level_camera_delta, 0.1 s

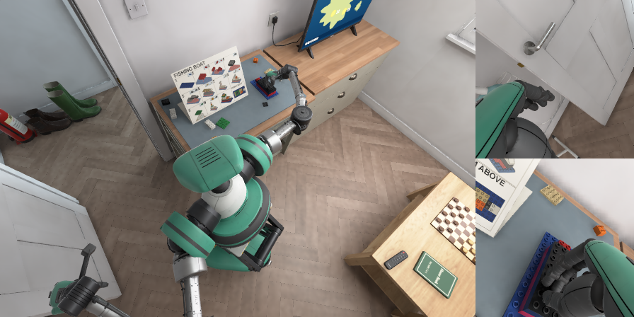R 240 979 1039, -5 100 -1, -57 -2 82, 2, tips 15 38 125, 24 56 126, 7 55 125, -10 40 66, -21 39 60. L -444 791 -48, 0 100 0, 100 0 8, 96, tips 15 12 123, 21 -106 124, 4 -106 125, -13 -107 122, -28 -104 102. Base. Camera 1054, 4 88 46, 100 -4 0

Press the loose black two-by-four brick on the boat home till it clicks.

R500496500498499499505t499500500i501503501m500507502l500500500 L501498503500500500500 B500500500
